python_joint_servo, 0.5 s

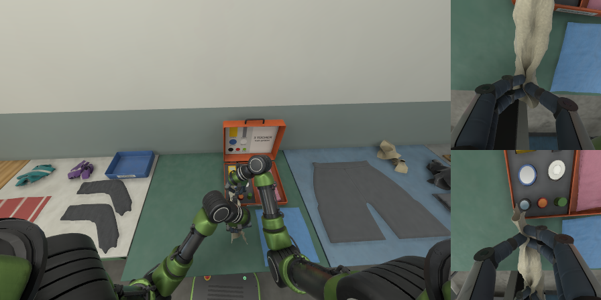R joints -15 8 117 46 -107 122, 454 -30 169, -1 7 -100, 8 -99 -7, 0, tips 0 -6 142, 12 5 144, -12 6 144. L joints -41 -9 136 29 -94 147, 290 -42 169, -3 -4 -100, 8 -100 4, 0, tips 0 7 142, 12 -9 145, -12 -6 144. Torso joints 668. Base. Camera 111 3 852, 67 3 -74, 4 -100 0
right.servo_j([-0.269, 0.141, 2.033, 0.795, -1.875, 2.132])
right.gripper.move(0.000)
right.move_thumb(0.000, -0.006, 0.142)
right.move_index(0.012, 0.005, 0.144)
right.move_middle(-0.012, 0.006, 0.144)
left.servo_j([-0.718, -0.148, 2.365, 0.512, -1.645, 2.570])
left.gripper.move(0.000)
left.move_thumb(0.000, 0.007, 0.142)
left.move_index(0.012, -0.009, 0.145)
left.move_middle(-0.012, -0.006, 0.144)
torso.move(0.668)
base.move(0.000, 0.000, 0.000)

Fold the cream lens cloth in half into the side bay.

right.servo_j([-0.203, 0.286, 1.847, 0.809, -1.887, 2.059])
right.move_thumb(0.000, 0.008, 0.134)
right.move_index(0.012, -0.007, 0.138)
right.move_middle(-0.012, -0.006, 0.139)
left.servo_j([-0.626, -0.028, 2.247, 0.558, -1.629, 2.484])
left.move_thumb(0.000, -0.008, 0.134)
left.move_index(0.012, 0.006, 0.138)
left.move_middle(-0.012, 0.005, 0.139)
